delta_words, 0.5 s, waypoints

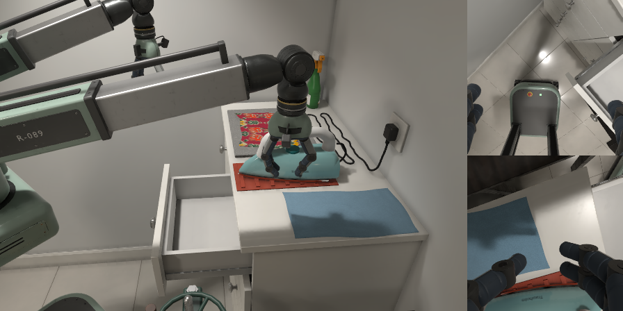R 119 450 642, 1 100 0, -98 1 19, 34, tips 0 -28 146, 12 23 147, -12 23 147. L -257 393 1021, 0 100 0, 77 0 -64, 126, tips 0 75 145, 12 -74 147, -12 -74 147. Camera 1546, 0 54 84, 100 0 0

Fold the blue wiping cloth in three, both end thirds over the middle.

R right 28 down 48 away 7 ccw 7 close 9t500507499i500496499m500496499 L right 0
